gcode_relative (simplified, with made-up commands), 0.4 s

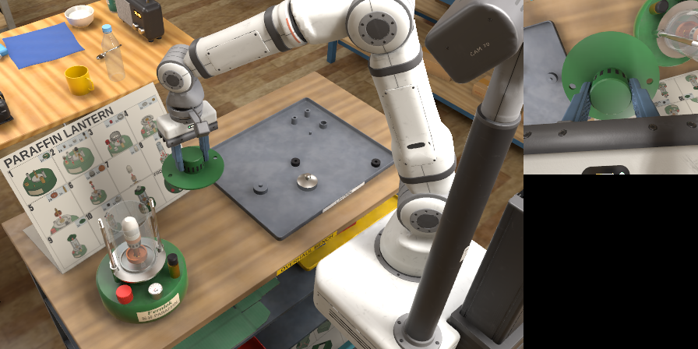R 445 295 288, -1 -1 -100, 12 99 -1, 47. Base. Camera -320 721 1074, 56 -45 -69, -63 -78 0

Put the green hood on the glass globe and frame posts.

G91 G1 X-9.0 Y85.7 Z41.4 A0.0 B0.0 C0.0 S37.8
